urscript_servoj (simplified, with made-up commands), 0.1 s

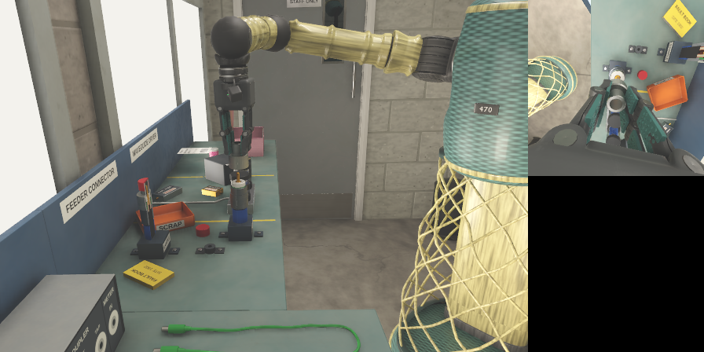R joints 106 49 76 93 101 88 5, 800 -294 224, -1 0 -100, 62 -79 -1, 25. Torso joints 690. Base. Camera 1304 413 449, -60 -73 -33, -77 64 -3
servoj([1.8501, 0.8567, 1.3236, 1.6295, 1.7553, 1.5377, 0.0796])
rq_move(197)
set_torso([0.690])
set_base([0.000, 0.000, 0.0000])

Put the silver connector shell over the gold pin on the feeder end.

servoj([1.8396, 0.8296, 1.3210, 1.6038, 1.7533, 1.5260, 0.0800])
rq_move(255)
set_base([0.000, 0.000, 0.0001])
